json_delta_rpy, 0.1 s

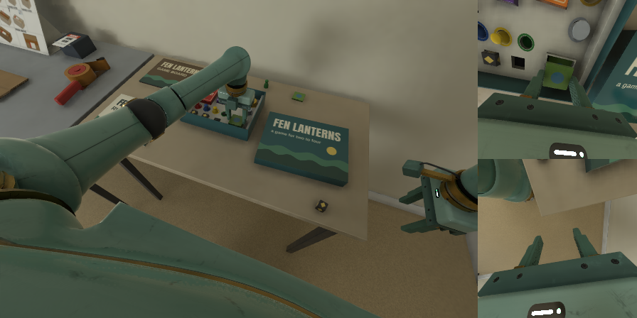R 385 -292 132, 1 -1 -100, 100 1 1, 60. L 585 215 60, -2 -1 -100, 1 -100 1, 49. Base. Camera 129 26 564, 49 20 -85, 37 -93 0

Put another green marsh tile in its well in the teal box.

{"left": {"grip": 0.35}}
